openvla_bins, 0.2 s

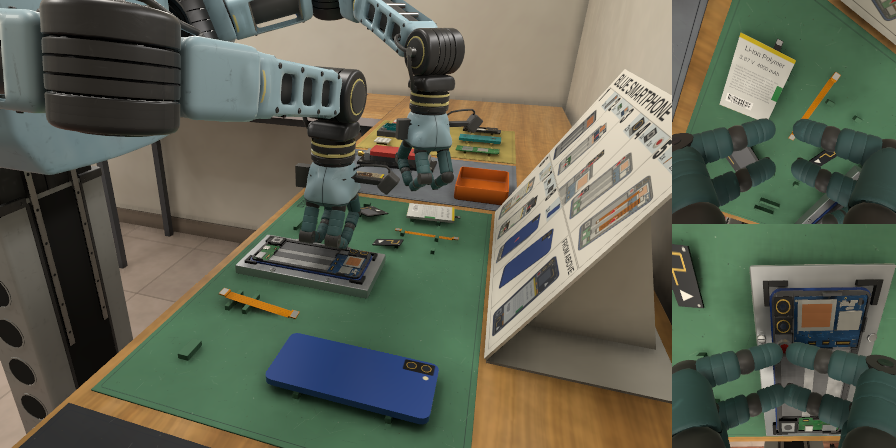R -6 36 700, -2 91 42, -32 39 -86, 2, tips 19 -9 109, 19 9 110, -19 6 107, -19 -6 107. L 142 -54 798, -1 91 42, 20 41 -89, 12, tips 19 14 109, 19 -14 109, -19 -14 109, -19 14 109. Base. Camera 349, 2 -91 -42

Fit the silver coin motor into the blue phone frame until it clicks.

129 130 129 126 130 124 1 128 128 128 128 128 128 128 128 128 128 128 128 128 128 128 128 128 128 28 128 128 128 128 128 128 128 128 128 128 128 128 128 128 128
